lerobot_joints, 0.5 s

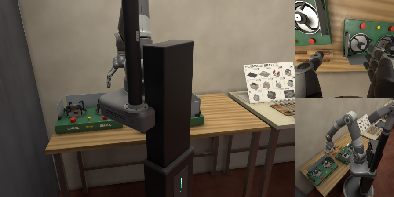R joints 53 16 22 126 -12 45 -93, 429 -205 253, 6 7 -100, 63 77 10, 132, tips 0 -79 177, 30 77 179, 0 77 179, -30 77 179. Torso joints 907. Base. Camera -588 674 656, 63 -69 -36, -75 -66 -3
{"j1.pos": 52.6, "j2.pos": 15.8, "j3.pos": 21.8, "j4.pos": 125.8, "j5.pos": -12.2, "j6.pos": 44.7, "j7.pos": -93.4, "grip.pos": 87, "thumb_x.pos": 0.0, "thumb_y.pos": -78.7, "thumb_z.pos": 176.9, "index_x.pos": 30.3, "index_y.pos": 77.5, "index_z.pos": 178.9, "middle_x.pos": 0.0, "middle_y.pos": 76.9, "middle_z.pos": 179.1, "ring_x.pos": -30.3, "ring_y.pos": 76.7, "ring_z.pos": 178.7, "t1.pos": 907.1, "forward.pos": 0.0, "left.pos": 0.0, "turn_left.pos": 0.0}

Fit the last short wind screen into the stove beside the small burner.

{"j1.pos": 60.3, "j2.pos": 5.7, "j3.pos": 18.2, "j4.pos": 130.3, "j5.pos": -12.8, "j6.pos": 51.5, "j7.pos": -107.2, "grip.pos": 100, "thumb_x.pos": 0.0, "thumb_y.pos": -92.6, "thumb_z.pos": 175.8, "index_x.pos": 30.3, "index_y.pos": 90.5, "index_z.pos": 177.9, "middle_x.pos": 0.0, "middle_y.pos": 90.1, "middle_z.pos": 178.1, "ring_x.pos": -30.3, "ring_y.pos": 91.0, "ring_z.pos": 177.7, "t1.pos": 907.1, "forward.pos": 0.0, "left.pos": 0.0, "turn_left.pos": 0.0}
